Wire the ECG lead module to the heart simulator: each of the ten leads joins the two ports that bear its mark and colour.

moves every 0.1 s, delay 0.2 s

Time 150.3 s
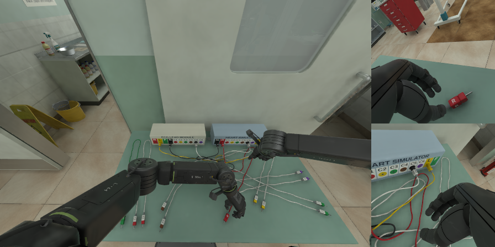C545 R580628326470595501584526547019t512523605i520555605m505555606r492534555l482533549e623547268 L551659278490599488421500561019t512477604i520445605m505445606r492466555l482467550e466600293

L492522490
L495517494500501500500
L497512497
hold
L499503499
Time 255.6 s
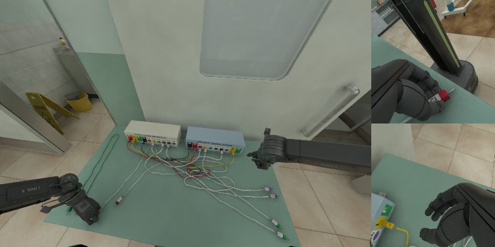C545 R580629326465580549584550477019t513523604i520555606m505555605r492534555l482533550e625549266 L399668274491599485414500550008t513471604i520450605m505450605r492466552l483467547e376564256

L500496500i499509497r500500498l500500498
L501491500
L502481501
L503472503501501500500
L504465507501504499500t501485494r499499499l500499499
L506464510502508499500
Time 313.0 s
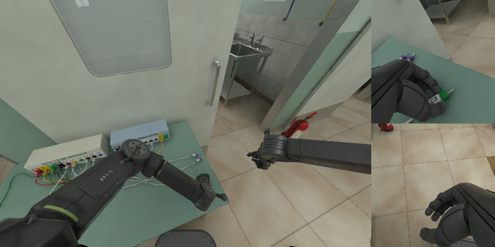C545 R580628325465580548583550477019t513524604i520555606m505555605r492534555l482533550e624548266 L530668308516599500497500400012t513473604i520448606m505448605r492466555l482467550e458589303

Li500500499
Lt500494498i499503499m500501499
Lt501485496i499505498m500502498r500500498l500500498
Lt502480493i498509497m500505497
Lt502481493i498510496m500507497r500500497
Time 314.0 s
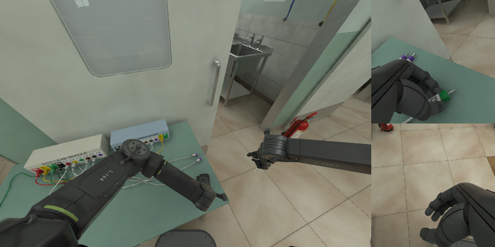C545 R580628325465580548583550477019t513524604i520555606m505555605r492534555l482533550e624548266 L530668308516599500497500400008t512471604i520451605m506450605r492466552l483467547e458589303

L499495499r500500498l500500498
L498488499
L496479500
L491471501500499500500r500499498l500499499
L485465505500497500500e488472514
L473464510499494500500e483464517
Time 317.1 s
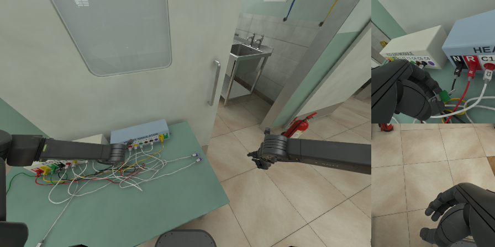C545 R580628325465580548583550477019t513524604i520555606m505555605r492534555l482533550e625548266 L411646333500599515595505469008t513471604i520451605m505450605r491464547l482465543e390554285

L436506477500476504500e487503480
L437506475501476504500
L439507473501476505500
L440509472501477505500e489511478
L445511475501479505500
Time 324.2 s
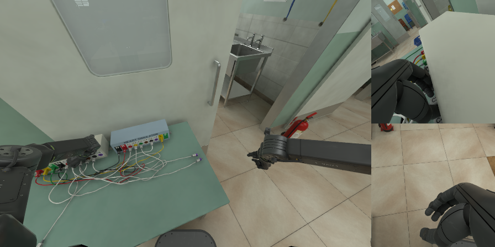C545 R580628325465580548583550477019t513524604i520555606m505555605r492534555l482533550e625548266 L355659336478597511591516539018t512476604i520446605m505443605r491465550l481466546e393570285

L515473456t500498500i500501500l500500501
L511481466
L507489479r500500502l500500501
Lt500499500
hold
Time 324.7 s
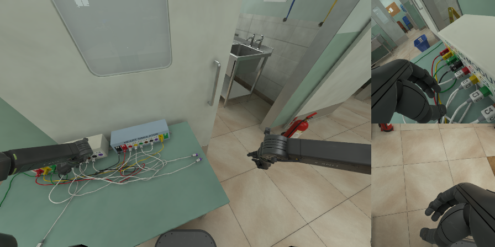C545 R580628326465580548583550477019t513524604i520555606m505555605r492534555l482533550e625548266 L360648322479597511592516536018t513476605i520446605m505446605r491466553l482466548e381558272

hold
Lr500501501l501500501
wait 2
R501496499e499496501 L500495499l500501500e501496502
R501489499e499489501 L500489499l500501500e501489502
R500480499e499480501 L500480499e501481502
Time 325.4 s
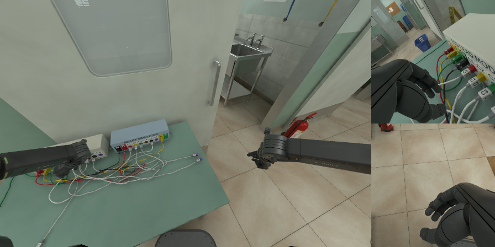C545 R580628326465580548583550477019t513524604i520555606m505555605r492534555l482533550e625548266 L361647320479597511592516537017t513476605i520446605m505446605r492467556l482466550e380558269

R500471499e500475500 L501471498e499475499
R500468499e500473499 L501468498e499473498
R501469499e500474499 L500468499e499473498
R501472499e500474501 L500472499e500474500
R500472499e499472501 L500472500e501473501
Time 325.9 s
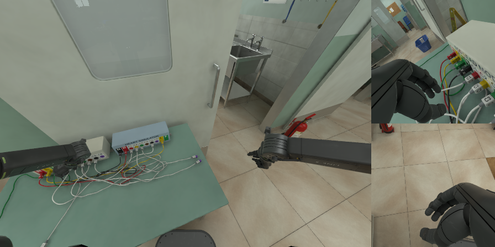C545 R580627326465580548583550477019t513524604i520555606m505555605r492534555l482533550e625548266 L361646319479597511592516537017t513476605i520446605m505446605r492467556l482467550e380557268

R500472499e499472502 L501472499e501472502
R500471499e499471502 L501470500e501471502
R500470498e499470501 L501469499e501470501
R501469498e499469501 L500468499e501469501
R501470499e499468502 L500470498e501469502
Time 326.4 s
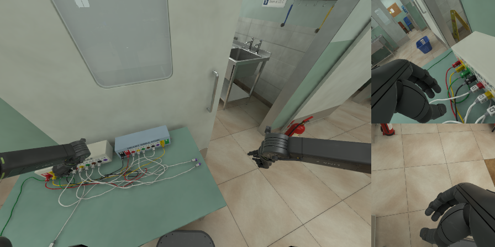C545 R580626326465580548584550477019t513524604i520555606m505555605r492534555l482533550e625547266 L361645320479597511592516537017t513476605i520446605m505446605r492467556l482467550e380556268

R501474499e498470504 L500474498e502471505
R500482499e498477504 L501482499e503478506
R500490499 Le502488504
hold
L500498499
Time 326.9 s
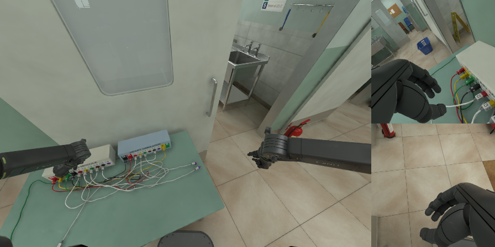C545 R580627326465580548583550477019t513524604i520555606m505555605r492534555l482533550e625548266 L361646320479597511592516536017t513476605i520446605m505446605r492467556l482467550e380557269

hold
hold
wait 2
B501501504
B502503512
B504505522
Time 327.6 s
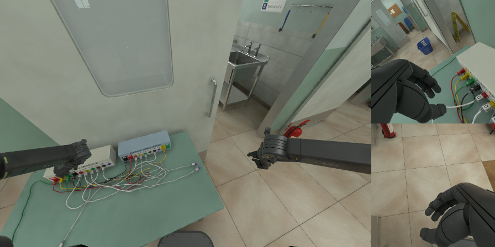C545 R580628325465580548583550477019t513524604i520555606m505555605r492534555l482533550e625548266 L361647320479597511592516537017t513476605i520446605m505446605r492467556l482467550e380557269

B505507531
B507509540
B508511549
B510513556
B511514563
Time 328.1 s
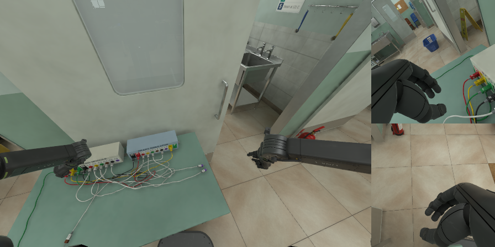C545 R580628326465580548583550477019t513524604i520555606m505555605r492534555l482533550e623548269 L360647320479597511592516537017t513476605i520446605m505446605r492467556l482467550e378557267

B512516569
B512517574
B513519578
B514519582
B514520585
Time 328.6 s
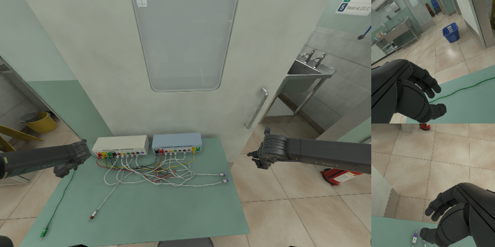C545 R580628325465580548583550477019t513524604i520555606m505555605r492534555l482533550e625548266 L360647319479597511592516537017t513476605i520446605m505446605r492467556l482467550e380557269

B514520587
B514521587
B514520587
B514520585
B514519582
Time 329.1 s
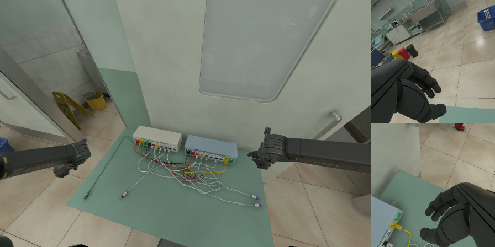C545 R580628325465580548583550477019t513524604i520555606m505555605r492534555l482533550e625548266 L361647319479597511592516537017t513476605i520446605m505446605r492467556l482467550e380557269

B513518578
B512517574
B511516569
B511515563
B510513555
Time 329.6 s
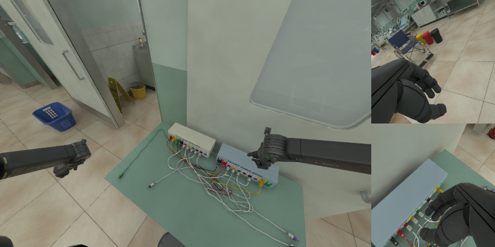C545 R580628325465580548583550477019t513524604i520555606m505555605r492534555l482533550e623548269 L361647319479597511592516536017t513476605i520446605m505446605r492467556l482467550e378557266

B508511547
B507509539
B505507531
B504504522
B502502512
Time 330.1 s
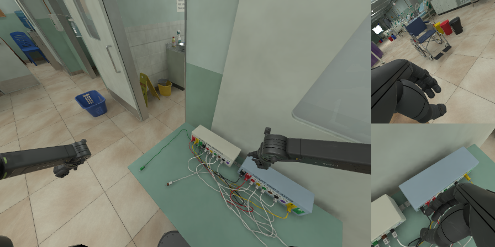C545 R580628325465580548584550477019t513524604i520555606m505555605r492534555l482533550e625548267 L361647319479597511592516536017t513476605i520446605m505446605r492467556l482467550e380557268

hold
hold
hold
hold
hold
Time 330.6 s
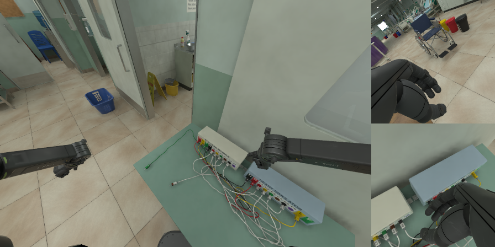C545 R580628325465580548583550477019t513524604i520555606m505555605r492534555l482533550e625548266 L361647319479597511592516537017t513476605i520446605m505446605r492467556l482467550e380557269

R501501496499501500500 L505500500500501499500
R504503492497502500500e502506496 L511501500501503498500
R509507484493505501500e504508492 L524503501501507496500
R513511476489508502500 L536505503502511493500
R518515468486511502500 L550507504502515491500
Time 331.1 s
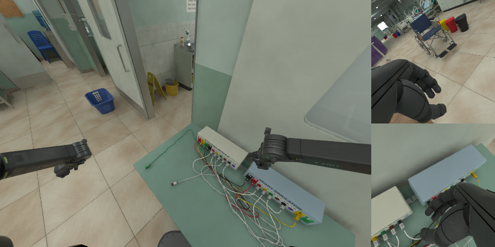C545 R581628325466581548583550476019t513524604i520555606m505555605r492534555l482533550e626548266 L362647320480597511592515536017t513476605i520446605m505446605r492467556l482467550e380557269

R520519462483514502500 L560510506502518488500
R522520460482515502500 L566511507501519487500
R522521459481516503500 L568511508501520486500
R522521459482518502500 L570511508501521486500
R522520459482519502500 L571512508500521486500e511502520
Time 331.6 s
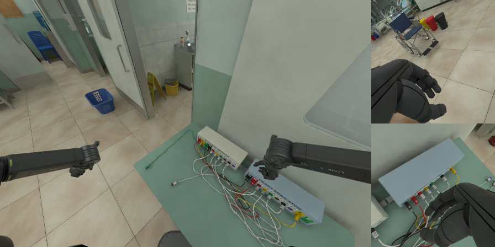C545 R587634313470588537577546456019t513524604i520555606m505555605r492534555l482533550e627552260 L380650322494599515598504518017t513476605i520446605m505446605r492467556l482467550e380558270

R521520460483520501500 L572512508499521486500
R521519461483520501500 L570511508499521486500
R520519462484520501500 L564511507498519487500
R519519463485520501500 L555509506498517489500
R519518463486521500500 L542507504499512491500
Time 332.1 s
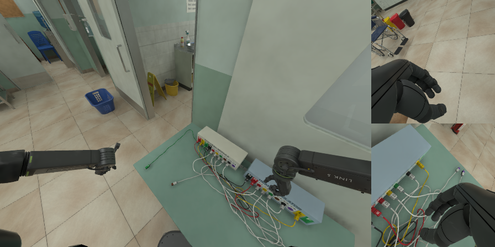C545 R595642298474594523562534429019t513524604i520555606m505555605r492534555l482533550e629554255 L408655325515598514599486491017t513476605i520446605m505446605r492467556l482467550e385559277

R519518463487522500500 L529504503499509494500
R519518464488523499500 L517502501500505496500
R518518464488523499500
R518517465489522498500
R517517465489522498500e500507489
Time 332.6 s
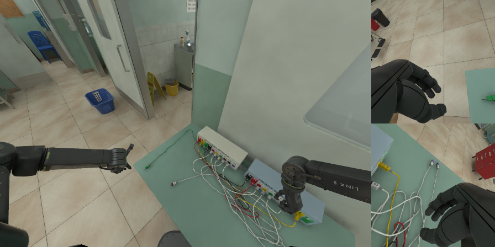C545 R602650283478597512538520410019t513524604i520555606m505555605r492534555l482533550e630556250 L425658327528596508593475475017t513476605i520446605m505446605r492467556l482467550e389562283

R517517466490523498500
R518517465491524497500 L499500499
R518517466492525497500
R518516466492525496500
R517516466492524496500
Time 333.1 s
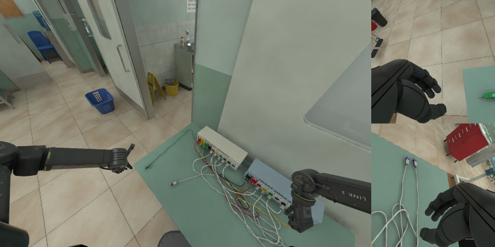C545 R610658269484599503506504400019t513524604i520555606m505555605r492534555l482533550e630558245 L425658327529595508593474474017t513476605i520446605m505446605r492467556l482467550e389562283

R517516466493524496500
R517517466494524495500
R517517466494524494500
R517516467494524494500
R517516467495524494500
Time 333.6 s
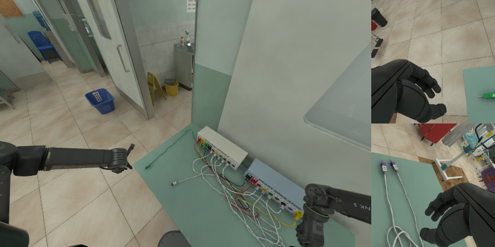C545 R616664257488599498476496403019t513524604i520555606m505555605r492534555l482533550e631559243 L425658327529595508593474474017t513476605i520446605m505446605r492467556l482467550e389562283

R516516467495524493500
R516516467496524493500e499506496
R517516467496524492500e499507496
R517517466496524492500
R518517465497524491500
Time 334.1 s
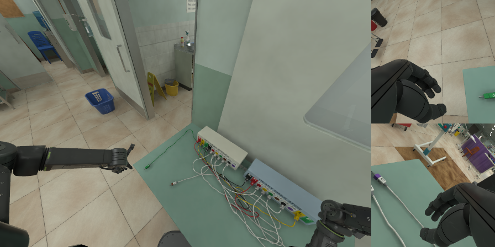C545 R623670245495600494446492416019t513524604i520555606m505555605r492534555l482533550e630560242 L425658327529595508593474474017t513476605i520446605m505446605r492467556l482467550e389562283

R517517466497523491500
R516519467497522491500
R515522470498519492500
R513525474498515493500
R511526478499511495500
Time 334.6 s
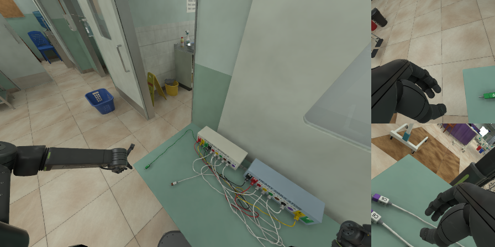C545 R630677232503599489422496438019t513524604i520555606m505555605r492534555l482533550e630564242 L425658327529595508593474474017t513476605i520446605m505446605r492467556l482467550e389562283

R507522485
R504517490
R502510494
hold
hold
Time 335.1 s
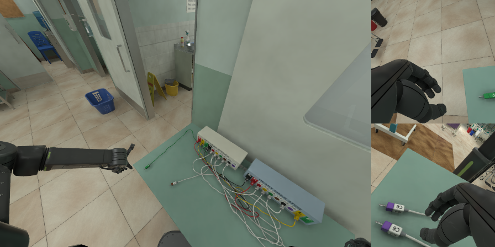C545 R634686224507599486413500450019t513524604i520555606m505555605r492534555l482533550e627574244 L425658327529595508593474474017t513476605i520446605m505446605r492467556l482467550e389562283

hold
R499500500
hold
R500500499
R503500498500498500500
R506501496500496500500
R512503493500492500500
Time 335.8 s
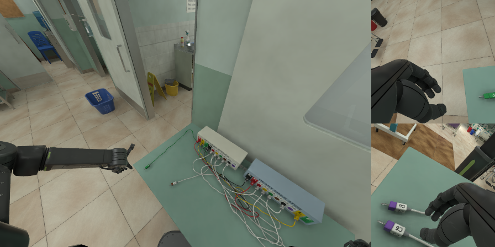C545 R634688223508599486413500450019t513524604i520555606m505555605r492534555l482533550e627575244 L425658327529595508593474474017t513476605i520446605m505446605r492467556l482467550e389562283

R517505490500489500500
R518508488500489500500
R516510489500492500500
R512513490
R508515492
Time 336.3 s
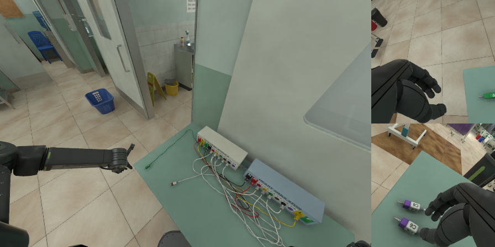C545 R640689221509599487419500441019t513524604i520555606m505555605r492534555l482533550e626578245 L425658327529595508593474474017t513476605i520446605m505446605r492467556l482467550e389562283

R504517494
R502517496
R500514497
R500510498
hold
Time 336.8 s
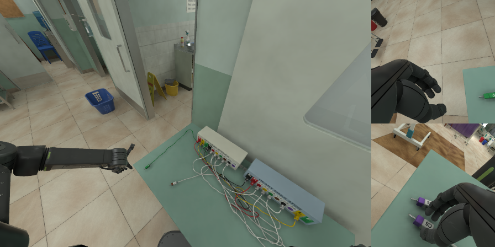C545 R642696218509599487421499439019t513524604i520555606m505555605r492534555l482533550e622587244 L425658327529595508593474474017t513476605i520446605m505446605r492467556l482467550e389562283

hold
R499501499
hold
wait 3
Rm500501500
hold
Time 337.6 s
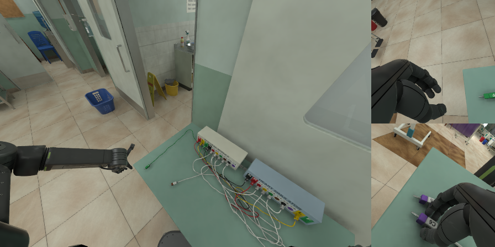C545 R642698218509599487421500439019t513524604i520555606m505555605r492534555l482533550e620591244 L425658327529595508593474474017t513476605i520446605m505446605r492467556l482467550e389562283

R500501500
hold
R500500499
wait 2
Rm500501501
Rt500504500i500494499m500496500
hold
Rt500504500i500494500m500495500
Rt500504500i500496500m500496500
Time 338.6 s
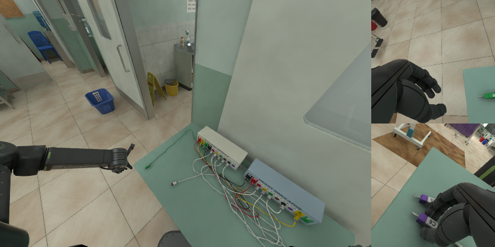C545 R643698218509599487421500439015t513525604i520553605m505554605r492534555l482533550e620591243 L425658327529595508593474474017t513476605i520446605m505446605r492467556l482467550e389562283

Rt500499500i500501500m500496500
Rt500503499i499498499m500499500
Rt501510497i499495498m500497498r500500499l500500499
Rt502517494i498491497m499495497r500500497l500500498
Rt502518494i498491497m499493497
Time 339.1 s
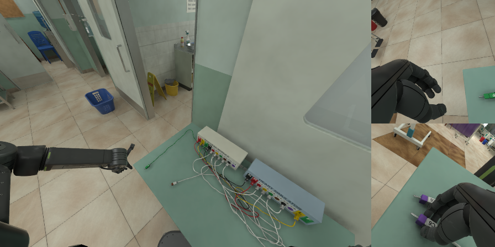C545 R643698218509599487421500439011t513526604i520550605m505550605r492534555l482533550e620591244 L425658327529595508593474474017t513476605i520446605m505446605r492467556l482467550e389562283

Rl501500498
Rm500493497r500500498l501500498
Ri499491497r500500498
R499498500r500500498l500500498
R499495500
